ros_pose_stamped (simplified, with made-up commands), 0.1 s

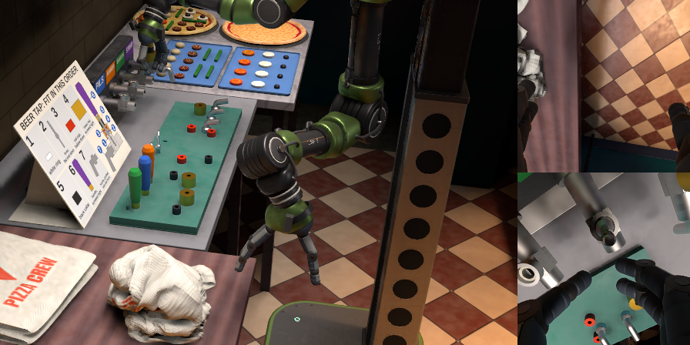R 658 -338 132, -2 -5 -100, -43 -90 5, 23, tips 0 -21 146, 12 20 147, -12 20 147. L 183 515 103, 10 17 -98, -100 -1 -10, 126, tips 0 75 145, 12 -74 147, -12 -74 147. Base. Camera 107 1697 994, 9 -86 -50, -99 -14 6
right_pose: {position: {x: 0.6577, y: -0.3380, z: 0.1323}, orientation: {x: 0.975, y: -0.219, z: -0.005, w: 0.026}}
right_gripper: {position: 0.0234}
right_thumb: {thumb_x: 0.0000, thumb_y: -0.0208, thumb_z: 0.1457}
right_index: {index_x: 0.0115, index_y: 0.0199, index_z: 0.1470}
right_middle: {middle_x: -0.0115, middle_y: 0.0195, middle_z: 0.1468}
left_pose: {position: {x: 0.1829, y: 0.5151, z: 0.1030}, orientation: {x: -0.709, y: 0.698, z: 0.025, w: 0.095}}
left_gripper: {position: 0.1261}
left_thumb: {thumb_x: 0.0000, thumb_y: 0.0752, thumb_z: 0.1454}
left_index: {index_x: 0.0115, index_y: -0.0741, index_z: 0.1465}
left_middle: {middle_x: -0.0115, middle_y: -0.0741, middle_z: 0.1465}
base: {forward: 0.0000, left: 0.0000, turn_left: 0.000}

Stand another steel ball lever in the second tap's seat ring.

right_pose: {position: {x: 0.6294, y: -0.2818, z: 0.1295}, orientation: {x: 0.975, y: -0.219, z: -0.006, w: 0.021}}
right_gripper: {position: 0.0236}
right_thumb: {thumb_x: 0.0000, thumb_y: -0.0202, thumb_z: 0.1456}
right_index: {index_x: 0.0115, index_y: 0.0192, index_z: 0.1470}
right_middle: {middle_x: -0.0115, middle_y: 0.0194, middle_z: 0.1467}
left_pose: {position: {x: 0.1830, y: 0.5153, z: 0.1028}, orientation: {x: -0.709, y: 0.698, z: 0.026, w: 0.094}}
